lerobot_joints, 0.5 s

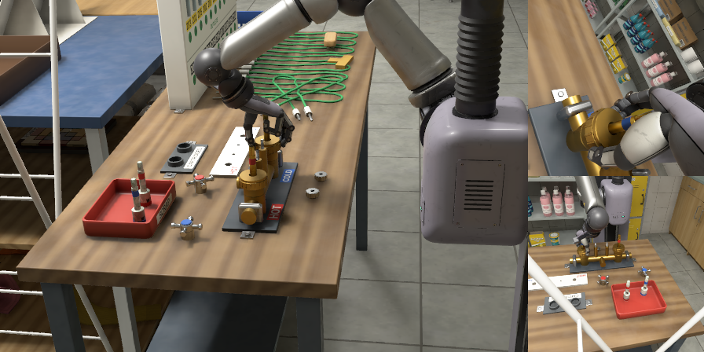R joints 147 10 8 90 -24 -95 167, 422 -221 880, -1 0 -100, -91 -42 1, 47, tips 13 9 104, 20 68 105, 5 68 105, -9 36 47. Torso joints 595. Base. Camera 169 1146 1495, 17 -88 -44, -99 -16 -6
{"j1.pos": 147.0, "j2.pos": 10.3, "j3.pos": 8.1, "j4.pos": 90.0, "j5.pos": -24.4, "j6.pos": -95.5, "j7.pos": 166.6, "grip.pos": 58, "thumb_x.pos": 13.3, "thumb_y.pos": 9.0, "thumb_z.pos": 104.2, "index_x.pos": 19.8, "index_y.pos": 68.3, "index_z.pos": 105.1, "middle_x.pos": 5.4, "middle_y.pos": 68.2, "middle_z.pos": 104.8, "ring_x.pos": -8.7, "ring_y.pos": 35.6, "ring_z.pos": 47.4, "t1.pos": 594.9, "forward.pos": 0.0, "left.pos": 0.0, "turn_left.pos": 0.0}

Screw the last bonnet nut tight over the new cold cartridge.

{"j1.pos": 151.8, "j2.pos": -1.9, "j3.pos": 0.3, "j4.pos": 95.0, "j5.pos": -21.5, "j6.pos": -86.6, "j7.pos": 146.2, "grip.pos": 69, "thumb_x.pos": 14.0, "thumb_y.pos": 3.9, "thumb_z.pos": 104.2, "index_x.pos": 19.9, "index_y.pos": 73.4, "index_z.pos": 105.2, "middle_x.pos": 5.4, "middle_y.pos": 73.5, "middle_z.pos": 105.2, "ring_x.pos": -8.7, "ring_y.pos": 34.6, "ring_z.pos": 47.4, "t1.pos": 594.8, "forward.pos": -0.1, "left.pos": -0.2, "turn_left.pos": 0.0}
